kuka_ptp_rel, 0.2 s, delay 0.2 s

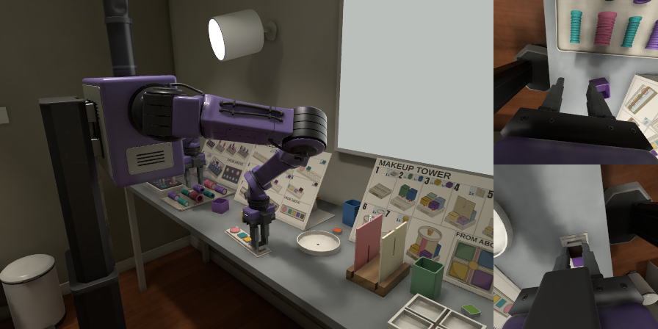R joints 82 36 55 111 49 67 -25, 369 -129 38, 0 0 -100, -100 -1 0, 27. L joints 123 74 25 134 -89 -71 -10, 330 290 132, 0 0 -100, 100 2 0, 44. Torso joints 833. Base. Camera -150 -916 570, 50 82 -28, 85 -53 -4

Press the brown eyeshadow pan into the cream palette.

R: PTP_REL {A1 -0.37, A2 -0.26, A3 -0.09, A4 -0.56, A5 -0.04, A6 -0.38, A7 -0.19}
R: GRIP(17.0)
